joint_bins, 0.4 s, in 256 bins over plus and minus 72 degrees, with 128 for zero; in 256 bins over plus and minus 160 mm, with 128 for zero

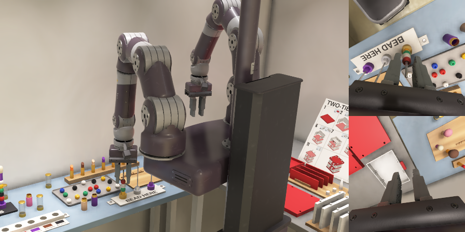R joints 24 10 40 94 0 36 0, 386 -337 240, -1 0 -100, 41 91 0, 26. L joints -23 39 36 96 1 9 -22, 371 56 80, -1 0 -100, 70 72 0, 26. Torso joints 811. Base. Camera -883 1168 902, 64 -69 -33, -72 -69 5

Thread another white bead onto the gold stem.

128 128 128 128 128 128 128 70 128 124 127 130 128 130 129 84 128 128 128 128
